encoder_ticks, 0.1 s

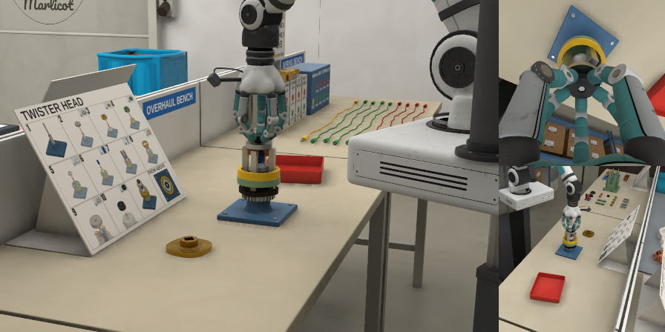R joints -2 18 116 0 46 91, 528 19 180, 0 0 -100, 2 -100 0, 27, tips 0 -22 146, 21 -5 146, 13 17 146, -13 17 146, -21 -8 146. Torso joints 745. Camera -504 1169 490, 66 -71 -24, -73 -68 1
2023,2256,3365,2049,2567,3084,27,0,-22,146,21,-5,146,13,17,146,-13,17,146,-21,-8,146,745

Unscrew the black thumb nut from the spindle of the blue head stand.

2023,2256,3364,2050,2570,2787,12,0,6,127,-17,5,114,-10,-14,115,11,-15,114,16,6,115,745
